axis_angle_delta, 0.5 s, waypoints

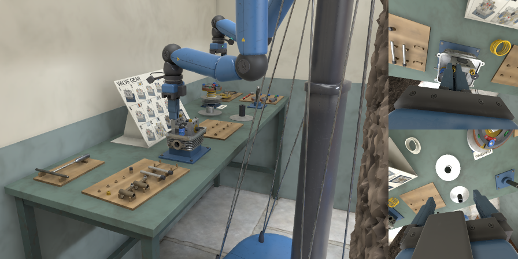R 563 -393 264, 0 0 -100, 0 -100 0, 94. L 367 205 157, 0 0 -100, 22 -98 0, 9. Base. Camera -435 1143 484, 58 -76 -30, -80 -60 0

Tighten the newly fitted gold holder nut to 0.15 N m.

right position: 0.0 0.0 0.0
left position: 0.0 0.0 0.1; rotation: -0.09 0.08 0.99 0.2; gripper: 2.4
base: 0.0 0.0 0.0
